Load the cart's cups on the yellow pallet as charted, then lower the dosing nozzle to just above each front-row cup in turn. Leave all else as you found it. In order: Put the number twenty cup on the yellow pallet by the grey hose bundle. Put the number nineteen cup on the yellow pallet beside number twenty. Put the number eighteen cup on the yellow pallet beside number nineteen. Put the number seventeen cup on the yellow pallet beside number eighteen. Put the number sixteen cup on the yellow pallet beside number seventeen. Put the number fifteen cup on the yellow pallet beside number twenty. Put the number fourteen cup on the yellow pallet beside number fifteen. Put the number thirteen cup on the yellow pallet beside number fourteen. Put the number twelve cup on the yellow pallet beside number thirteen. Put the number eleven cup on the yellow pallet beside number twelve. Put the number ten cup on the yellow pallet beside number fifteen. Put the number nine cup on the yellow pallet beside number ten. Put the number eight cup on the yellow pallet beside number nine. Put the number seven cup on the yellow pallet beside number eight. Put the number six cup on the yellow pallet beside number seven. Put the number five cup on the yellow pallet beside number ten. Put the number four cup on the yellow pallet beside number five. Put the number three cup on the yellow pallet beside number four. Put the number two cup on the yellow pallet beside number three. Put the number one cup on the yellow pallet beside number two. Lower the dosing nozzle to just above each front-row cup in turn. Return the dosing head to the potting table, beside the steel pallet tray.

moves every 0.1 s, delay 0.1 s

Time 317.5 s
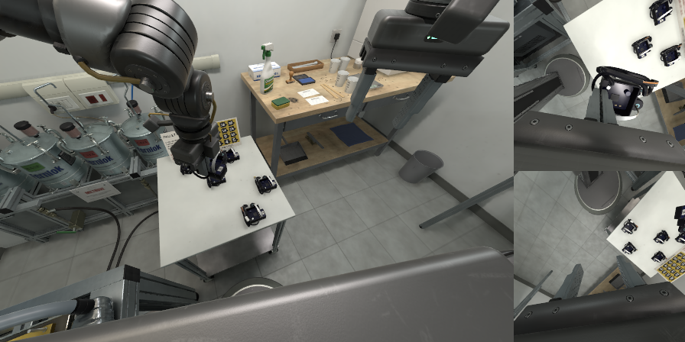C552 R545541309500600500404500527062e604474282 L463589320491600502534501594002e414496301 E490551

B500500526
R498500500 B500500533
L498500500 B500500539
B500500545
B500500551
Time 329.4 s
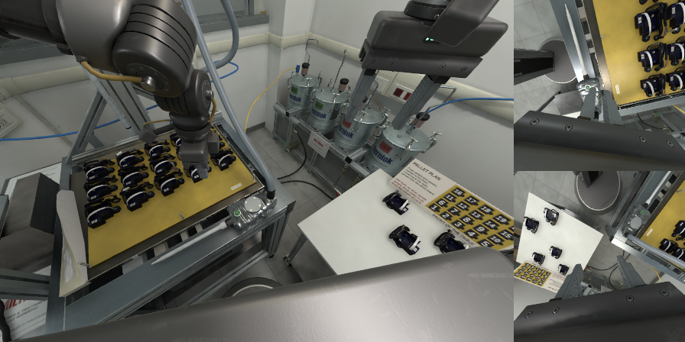C552 R545542309500600500404500527062e605474282 L463589320492600499492500600014e414497302 E491551

B500500465
R501500499 B500500462
B500500457
B500500453
L501499500 B500500449
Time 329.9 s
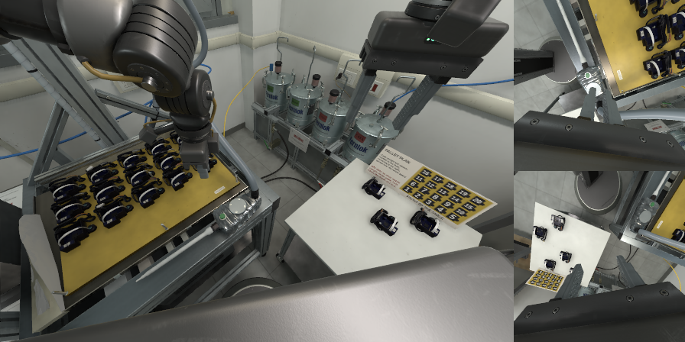C552 R545542309500600500404500527062e605474282 L463589320492600499492500600014e414497302 E491551

B500500445
B500500441
B500500438
B500500434
B500500431
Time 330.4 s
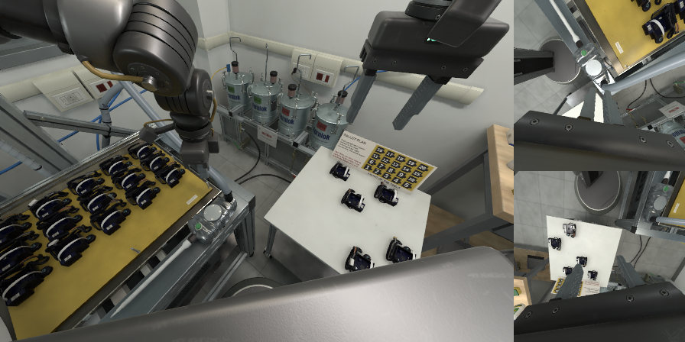C552 R545542309500600500404500527062e605474282 L463589320492600499492500600014e414497302 E491551

L501500500 B500500428
B500500426
B500500423
B500500422
B500500420
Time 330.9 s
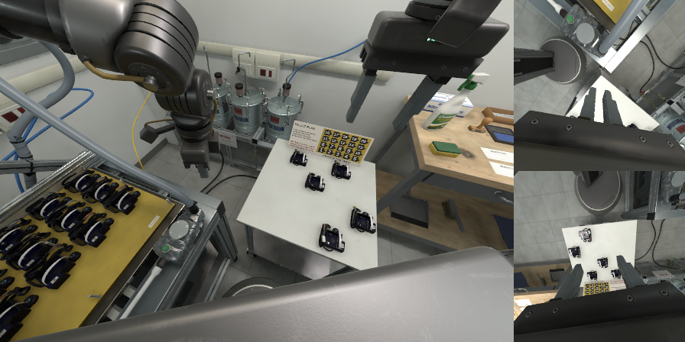C552 R545542309500600500404500527062e605474282 L464589320492600499492500600014e414497302 E491551

B500500419
B500500416
R501500499 B500500416
B500500415
B500500414
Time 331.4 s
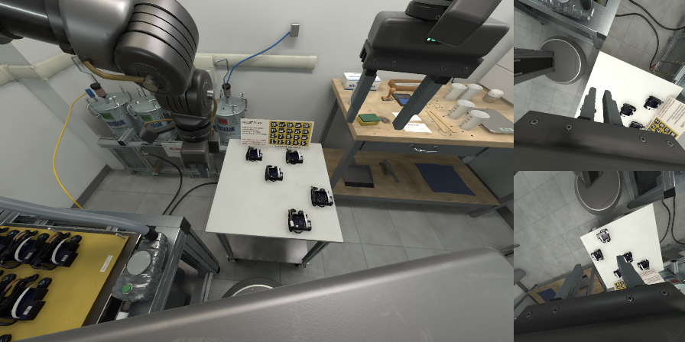C552 R545542309500600500404500527062e605474282 L464589320492600499492500600014e414497302 E491551

B500500414
B500500414
B500500414
B500500417
B500500417
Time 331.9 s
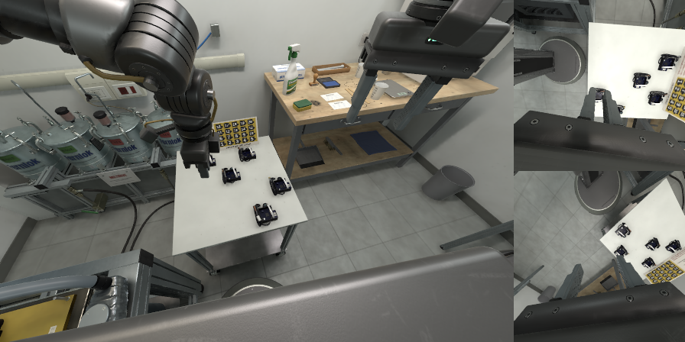C552 R546542309500600500404500527062e605474282 L464589320491600499492500600014e414497302 E491551

B500500419
B500500419
B500500422
B500500425
B500500427
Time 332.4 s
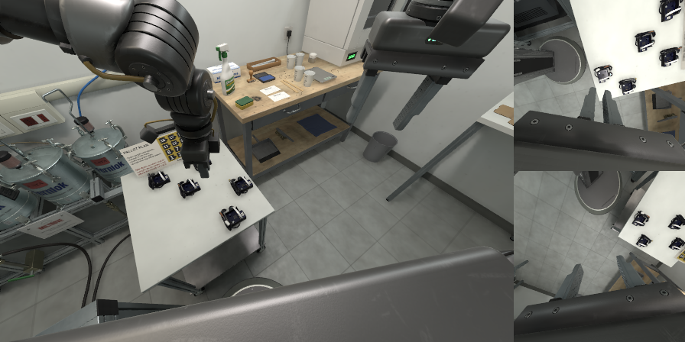C552 R546542309500600500404500527062e605474282 L464589320491600499492500600014e414497302 E491551

B500500430
B500500433
R499499500 B500500435
B500500440
L499500499 B500500443
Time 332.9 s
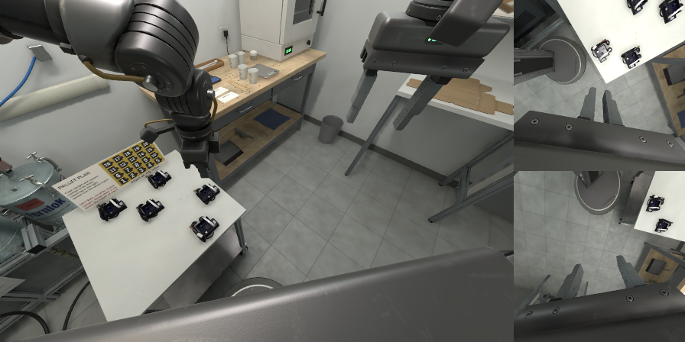C552 R545542309500600500404500527062e605474282 L464589320491600499492500600014e414497302 E491551

B500500446
B500500450
B500500455
B500500460
R499500500 B500500464
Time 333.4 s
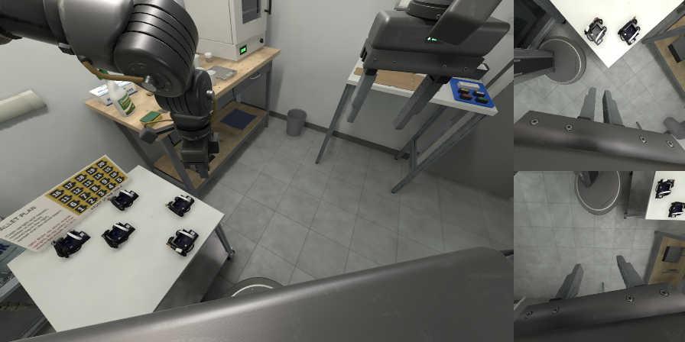C552 R545542309500600500404500527062e605474282 L463589320491600499492500600014e414497302 E490551

B500500469
L499500500 B500500473
B500500478
R499500500 B500500482
L499500499 B500500487
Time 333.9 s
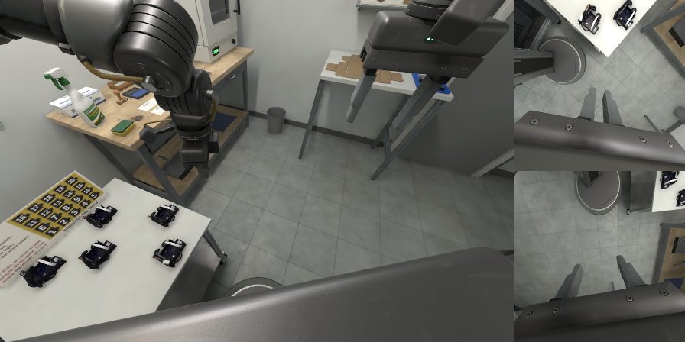C552 R545542309500600500404500527062e605474282 L463589320491600499492500600014e414497302 E490551

B500500493
L499500500
hold
hold
hold
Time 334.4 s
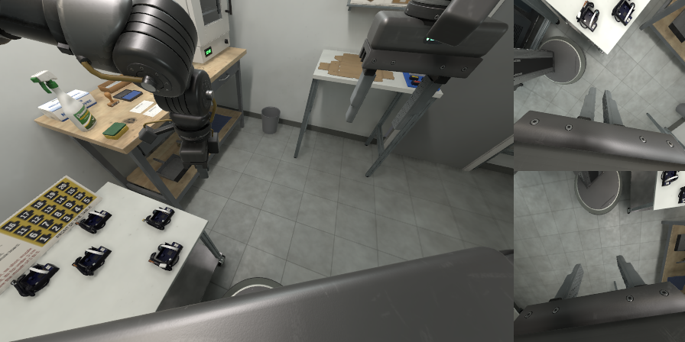C552 R545542309500600500404500527062e605474282 L463589320492600499492500600014e414497302 E491551

hold
L489505501500497500500
L476510502500494500500
L459518503500491500500
L446523504500488500500
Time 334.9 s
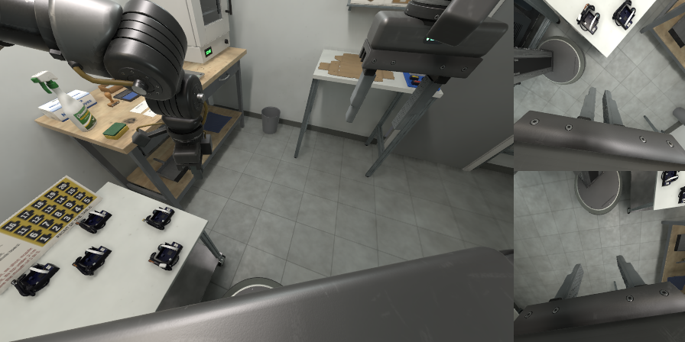C552 R545542309500600500404500527062e604474283 L457591321492600499487500599014e410498302 E490551

L438527505500486500500e450520491
L435528505500485500500e450521487
L434528505500485500500e450523484
L434528504500485500500e452524482
L434528505500485501500
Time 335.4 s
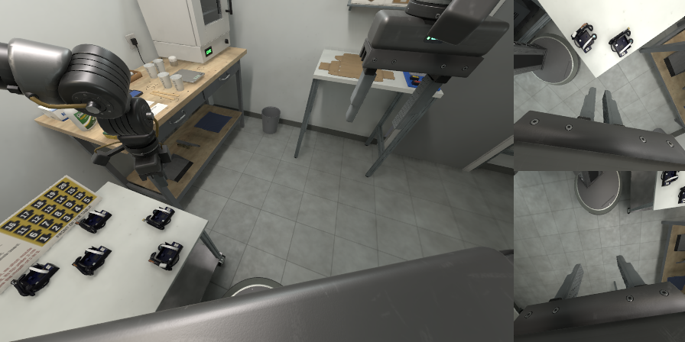C552 R545542309500600500404500527062e605474282 L426605323493600496463501593014e386509297 E491551

L433529505500485501500
L434529506500485501500
L435529506501485500500e468523479
L435528506501485500500e473521480
L434528505501484501500e476523482
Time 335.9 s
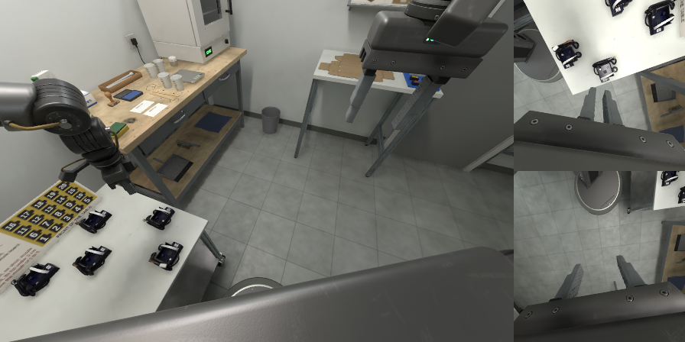C552 R545542309500600500404500527062e605474282 L393620326494600494440501580014e366522287 E491551

L434528506501485501500e478530484
L434528506500485501500
L434529507500484500500
L437528507501484500500e491530495
L446526505501484501500
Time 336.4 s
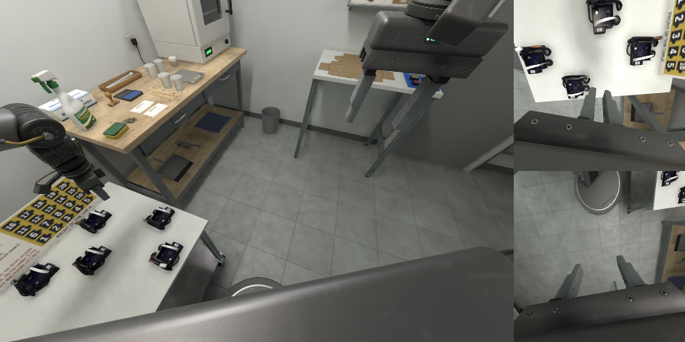C552 R545542309500600500404500527062e605474282 L359635329496600492421501561014e356535281 E491551

L457525504501484501500
L463528506501487501500e505530509
L465534506501492501500e508534513
L467543505500494501500e516544517
L471548505501494500500
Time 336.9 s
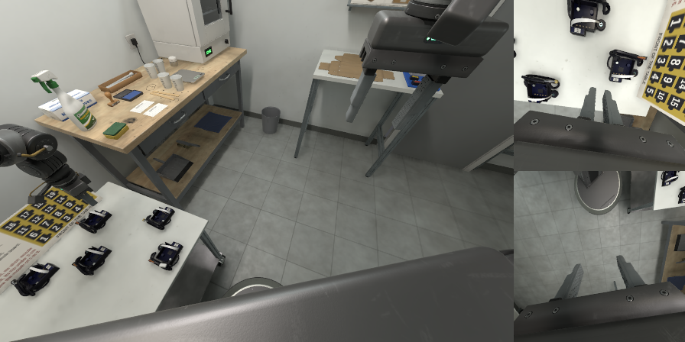C552 R545542309500600500404500527062e605474282 L338650331496600492409500542014e357551283 E490551

L480543503501494500500
L489530503501495501500
L497516503
hold
hold
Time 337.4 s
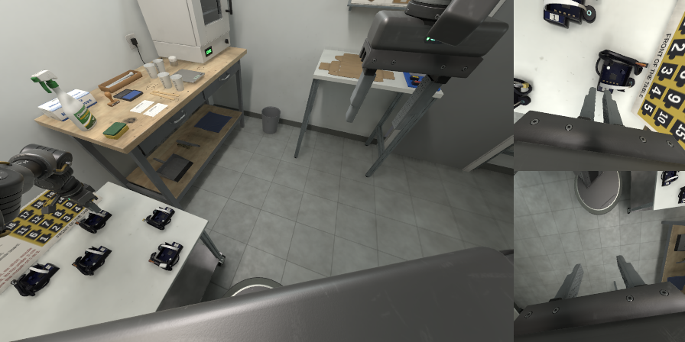C552 R545542309500600500404500527062e605474282 L330666331497600492406500535014e367569291 E491551

hold
hold
hold
L497502492
L494506484500501499500
